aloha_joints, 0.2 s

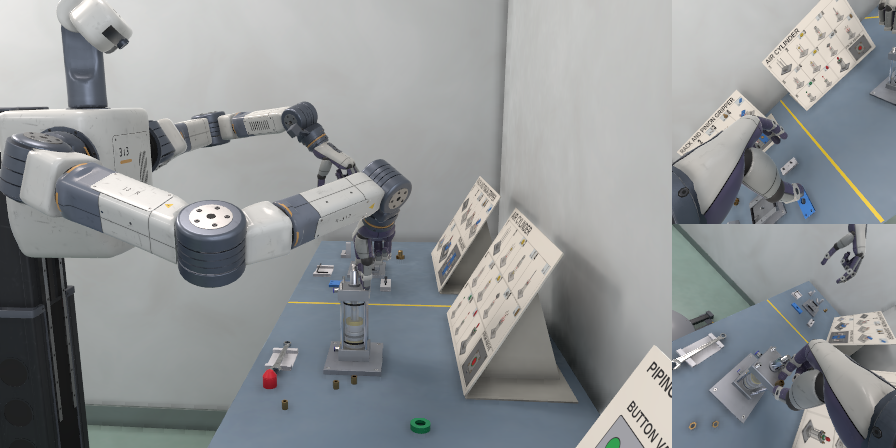R joints 72 21 -66 72 99 -80 -57, 582 -25 175, 0 0 -100, -21 98 0, 1, tips 15 35 125, 16 59 125, 7 43 74, -9 41 66, -21 39 60. L joints 121 84 -113 117 81 -62 26, 499 370 273, 0 0 -100, -98 17 0, 72, tips 15 -4 124, 23 -90 126, 6 -90 125, -10 -40 66, -21 -39 59. Torso joints 710. Base. Camera 629 -1146 517, -9 98 -20, 100 9 -1
[2.112, 1.460, -1.966, 2.047, 1.413, -1.081, 0.462, 0.75, 0.015, -0.004, 0.124, 0.023, -0.090, 0.126, 0.006, -0.090, 0.125, -0.010, -0.040, 0.066, -0.021, -0.039, 0.059, 1.258, 0.373, -1.148, 1.248, 1.732, -1.399, -0.997, 0.01, 0.015, 0.035, 0.125, 0.016, 0.059, 0.125, 0.007, 0.043, 0.074, -0.009, 0.041, 0.066, -0.021, 0.039, 0.060, 0.710, 0.000, 0.000, 0.000]

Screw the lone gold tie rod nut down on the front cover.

[2.112, 1.461, -1.965, 2.048, 1.413, -1.081, 0.462, 0.75, 0.015, -0.004, 0.124, 0.023, -0.090, 0.126, 0.006, -0.091, 0.125, -0.010, -0.040, 0.066, -0.021, -0.039, 0.058, 1.250, 0.395, -1.148, 1.291, 1.707, -1.360, -0.917, 0.01, 0.016, 0.043, 0.122, 0.017, 0.053, 0.123, 0.007, 0.043, 0.072, -0.010, 0.041, 0.063, -0.021, 0.039, 0.058, 0.710, 0.000, 0.000, 0.000]
